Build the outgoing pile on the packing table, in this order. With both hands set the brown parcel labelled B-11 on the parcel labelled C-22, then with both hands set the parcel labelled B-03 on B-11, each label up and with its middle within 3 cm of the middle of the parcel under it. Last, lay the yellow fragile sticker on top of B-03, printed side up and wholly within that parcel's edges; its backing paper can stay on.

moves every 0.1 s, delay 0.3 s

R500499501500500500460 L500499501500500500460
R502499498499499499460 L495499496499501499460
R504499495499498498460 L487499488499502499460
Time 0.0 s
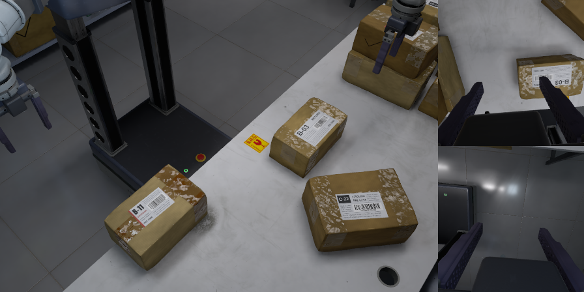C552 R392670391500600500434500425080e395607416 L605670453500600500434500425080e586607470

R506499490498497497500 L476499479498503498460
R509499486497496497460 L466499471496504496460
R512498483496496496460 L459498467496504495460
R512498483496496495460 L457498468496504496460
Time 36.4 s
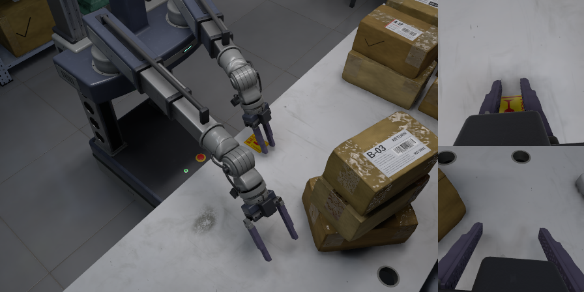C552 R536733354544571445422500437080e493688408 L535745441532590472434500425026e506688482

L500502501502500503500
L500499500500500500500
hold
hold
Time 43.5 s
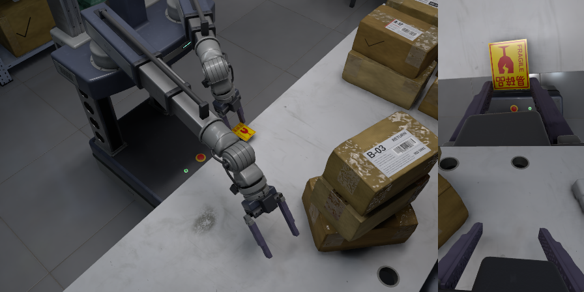C552 R536726354544571445422500437080e493681408 L511742462526597498435516426051e488681488

R500470500e498478502 L500470500e497478500
R500472501e499478502 L500470500e499478500
R500474501e500478500 L500472500e500478500
R500473501e500478501 L500471501e500478501
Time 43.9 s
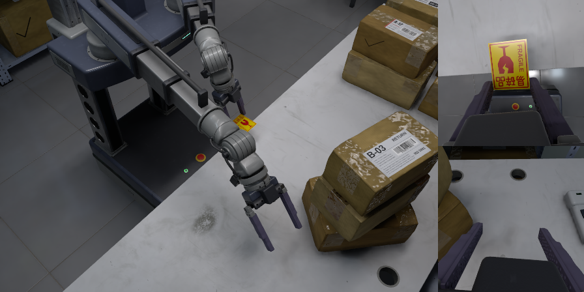C552 R536715354545569444422500437080e492671408 L511732462527596498435517426051e488671488

R500473500e500478500 L501471501e500478501
R500474500e500478500 L501472501e500478500
R500474500e500478500 L500471500e500478500
R500473501e500478501 L500471500e500478500
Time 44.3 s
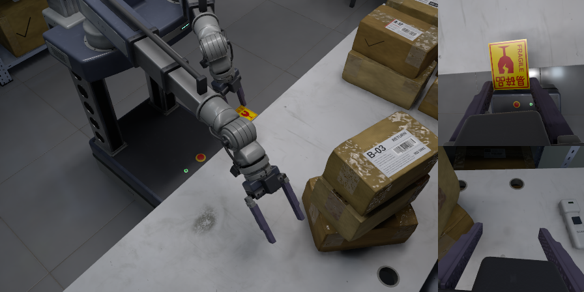C552 R536705354545569444422500437080e492661409 L511722462528596498435517426051e488661488

R500473501e500478501 L500471501e500478500
R500473501e500478501 L500471501e500478501
R501473500e500478500 L500471501e500478500
R500473500e500478501 L500471500e500478500
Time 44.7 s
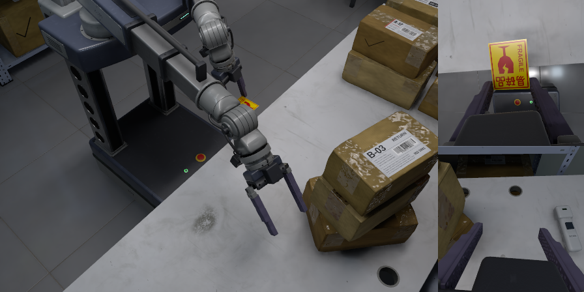C552 R536696354545569444422500437080e492654408 L511713462527596498435517426051e488654488

R500473501e499478501 L500471500e500478500
R500473501e499478501 L500471500e500478500
R500473501e500478501 L500471501e500478501
R500473500e500478500 L500471501e500478501
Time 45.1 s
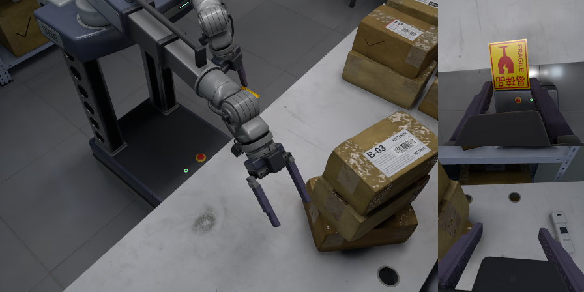C552 R536685354545569444422500437080e492641408 L511702462527596498435517426051e488641488

R500474500e500478500 L500472501e500478500
R500473500e500478500 L500471501e500478500
R500474501e500478501 L500472500e500478500
R500474501e500478501 L500472500e500478500
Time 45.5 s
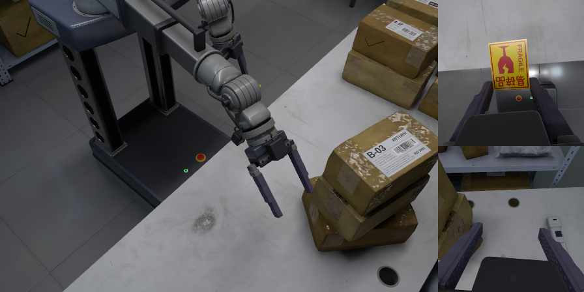C552 R536675354545569444422500437080e492632408 L511692462527596498435517426051e488632488

R500473501e500478501 L501471501e500478500
R500474501e500478500 L501472501e500478501
R500474501e500478500 L500472501e500478500
R501474500e500478500 L500472500e500478500
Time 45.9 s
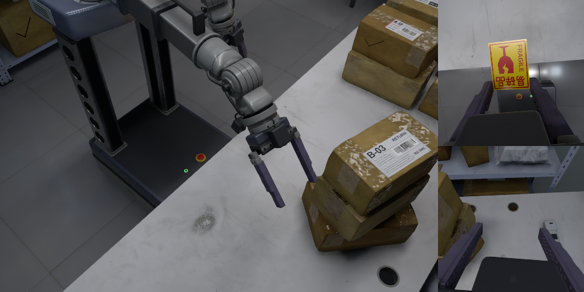C552 R536665354545569444422500437080e492621408 L511682462527596498435517426051e488621488

R500475500e500478500 L500473500e500478500
R500476501e501478499 L500475501e501478500
R500480501e501479498 L500479501e502479500
R500484501e501484499 L500484501e502484500
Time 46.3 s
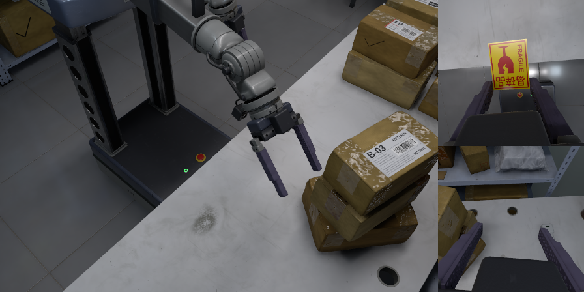C552 R536655354545570444422500437080e492611408 L511672462527596498435517426051e488611488

R500490500e500490499 L500490500e500490500
R500494500e500495500 L500494500e500495500
hold
L500499501
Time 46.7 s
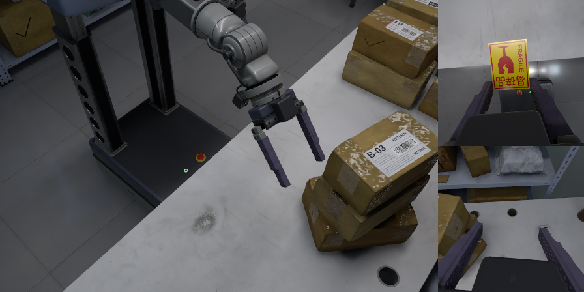C552 R536649354544571445422500437080e493605408 L511665462526597498435516426051e489605488

hold
hold
L507498492499501498500
L514496482498502496500
L523493471497503491500
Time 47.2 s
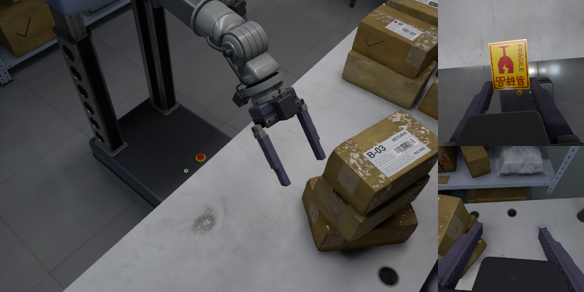C552 R536648353544571445422500437080e493604408 L511665462526597498435516426051e488604488

L529489465495504486500
L533486461493504486500
L535486461492504488500
L536490463493505493500
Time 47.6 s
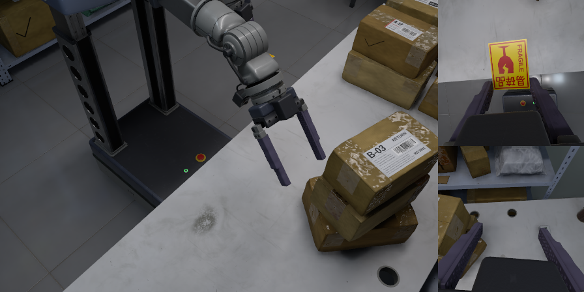C552 R536648353544571445422500437080e493604408 L520662451538592493434521428051e490604480

L537495464494505498500
L538497464495505501500
L538498464495505501500
L538498465495505502500
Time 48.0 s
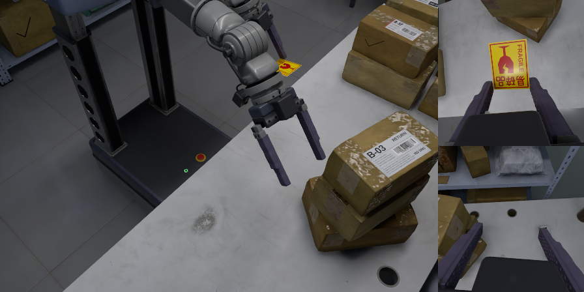C552 R536648353544571445422500437080e493604408 L535658434546587481431521430051e499604470

L538499467495505503500
L540499468496505503500
L541498469496504503500
L541499470497504503500
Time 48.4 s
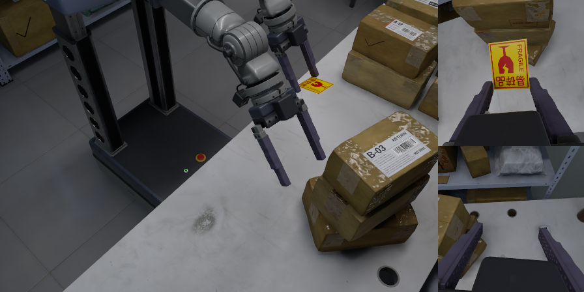C552 R536648353544571445422500437080e493604408 L552658418541586471426514435051e516604459

L541501471498505504500
L540504472500505507500
L539507474503504509500
L534506478504503507500
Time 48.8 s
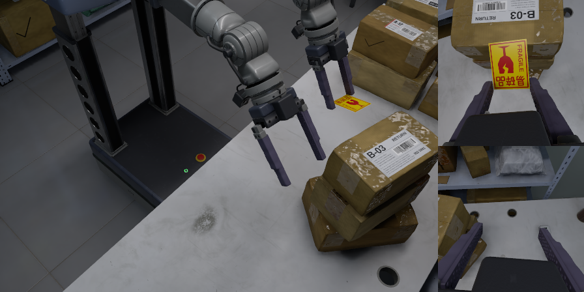C552 R536649353544571445422500437080e493604408 L567659406536587466422508439051e530604451

L529504482503503505500
L522501488501502503500
L515499492499501502500
L508498496
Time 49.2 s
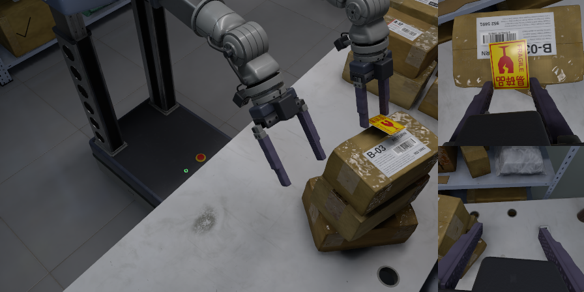C552 R536649353544571445422500437080e493604408 L585662394523592468417502444051e556604435

hold
hold
hold
hold
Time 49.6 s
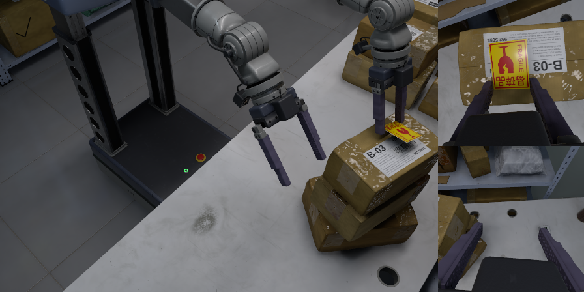C552 R536649353544571445422500437080e493604408 L589662391521592467417500445051e562604433

hold
L499499501
L498499501
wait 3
L500502501503500502500
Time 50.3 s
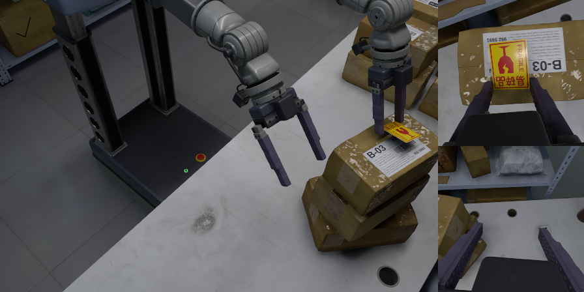C552 R536649353544571445422500437080e493604408 L589662391521592467417500445051e561604433

L500505501506500504500
L501505500508501505500
L500505500508501505500
L500504501507500505500
L500503501507500505500
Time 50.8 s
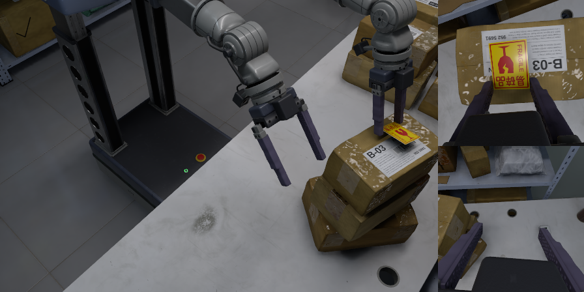C552 R536649353544571445422500437080e493604408 L589663391519594472417500445051e563604430

L500502501506500504500
L499501501505500503500
L499500501
hold
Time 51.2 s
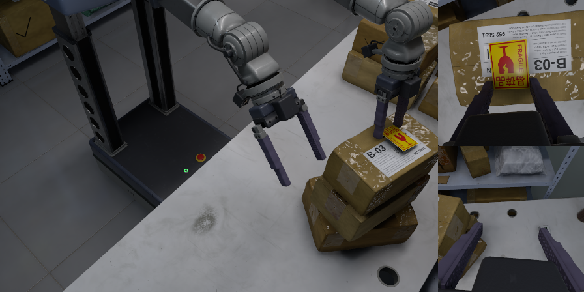C552 R536649353544571445422500437080e493604408 L589665391511598482416500445051e568604423

hold
hold
L500499500500500500513
hold
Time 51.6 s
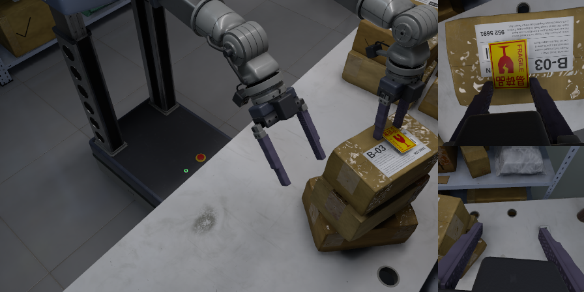C552 R536648353544571445422500437080e493604408 L589666391509599487416500445051e569604421

hold
hold
hold
hold
R500499501 L500499501
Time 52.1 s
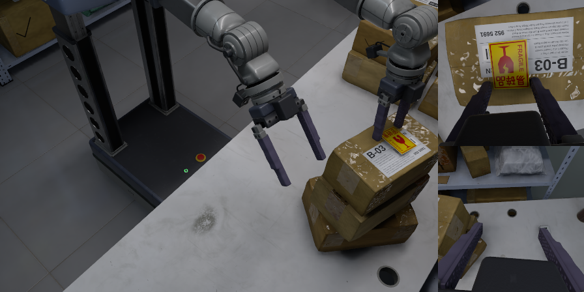C552 R536648353544571445422500437080e493604408 L589666391508599487416500445064e570604420

hold
L500498501499500500500
L500498501497500498500
L500496501494500496500
L498492503490500493500
L497489506487500491516
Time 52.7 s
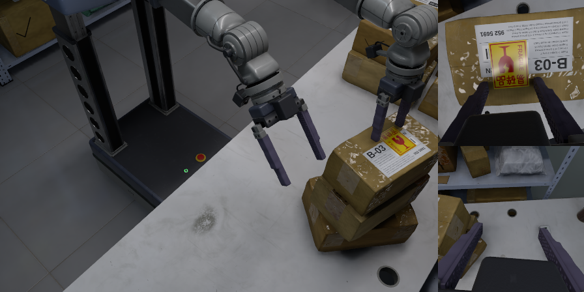C552 R536649354544571445422500437080e493604408 L589666391509599486416500445064e570604421

L494486509485500491500
L493484511485500491500
L490482516486500490500
L486480522486500490500
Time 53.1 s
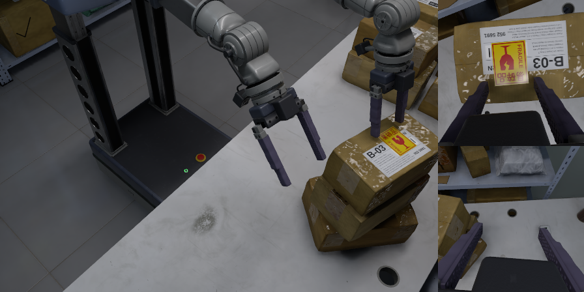C552 R536649353544571445422500437080e493604408 L588663392519594471416500445064e563604430

L480480529487500491500
L476482535489500493500
L474486538492500495500
L474491539495500497500
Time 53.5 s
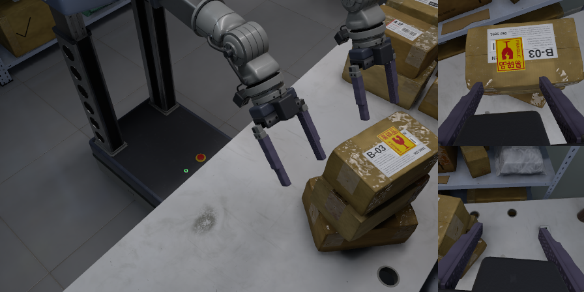C552 R536649353544571445422500437080e493604408 L582655402532581451416500445080e548604454

L479495533
L485497523499500499500
L492498511
L497499504
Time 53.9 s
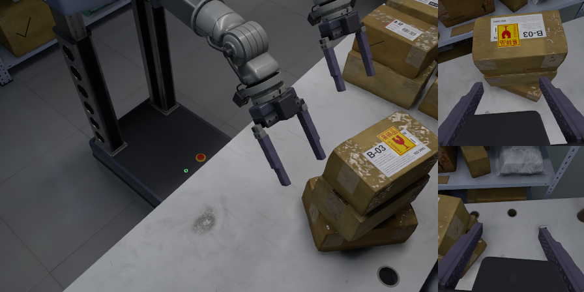C552 R536648354544571445422500437080e493604408 L571651418536574444416500445080e535604474

hold
hold
hold
hold
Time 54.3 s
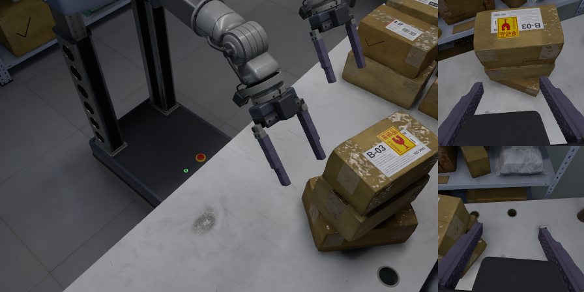C552 R536649354544571445422500437080e493604408 L569650420537574444416500445080e532604477

hold
hold
hold
hold
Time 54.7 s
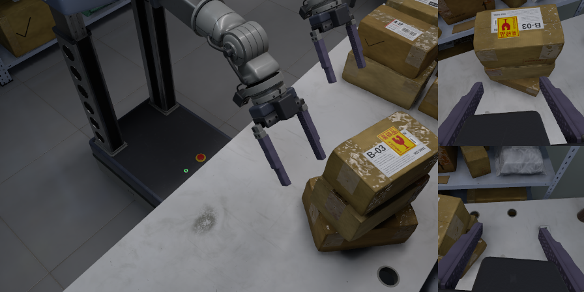C552 R536649354544571445422500437080e493604408 L569651421537574444416500445080e532604477

hold
hold
hold
hold
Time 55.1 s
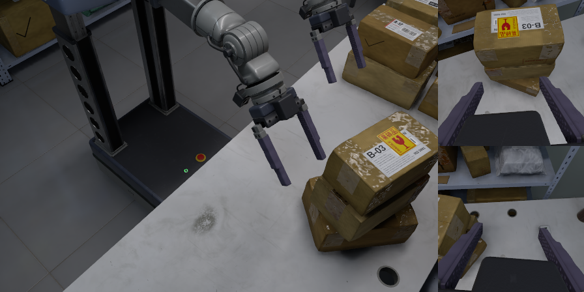C552 R536649354544571445422500437080e493604408 L569651421537574444416500445080e532604477

done
